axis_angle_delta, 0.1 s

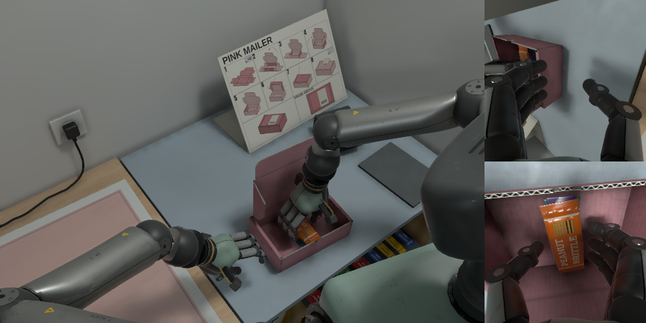R 530 -68 48, -1 11 -99, -19 98 11, 58, tips 0 -38 145, 23 37 147, 0 37 147, -23 38 147. L 456 114 87, 10 -64 -77, -10 76 -64, 47, tips 0 33 145, 23 -32 147, 0 -31 147, -23 -32 147. Base. Camera -78 323 1059, 63 -23 -74, -35 -94 0

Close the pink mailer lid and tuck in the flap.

right position: 0.0 0.0 0.1; gripper: 5.8; thumb: 0.0 0.0 0.0; index: 0.0 0.0 0.0; middle: 0.0 0.0 0.0; ring: 0.0 0.0 0.0
left position: 0.0 0.0 0.0; gripper: 4.8; thumb: 0.0 0.0 0.0; index: 0.0 0.0 0.0; middle: 0.0 0.0 0.0; ring: 0.0 0.0 0.0
base: 0.0 0.0 0.0
